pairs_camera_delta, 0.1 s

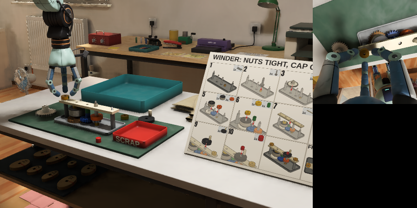R -310 -44 1272, 1 95 31, 21 30 -93, 37, tips 0 -27 147, 23 13 147, -23 13 146. Base. Camera 460, -1 -95 -31

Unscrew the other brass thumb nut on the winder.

position x=-1 y=+8 z=+4 rotation rx=+0.0 ry=-0.3 rz=-0.1 grip=+1 index index_x=+1 index_y=+0 index_z=+0 middle middle_x=-1 middle_y=+1 middle_z=+0
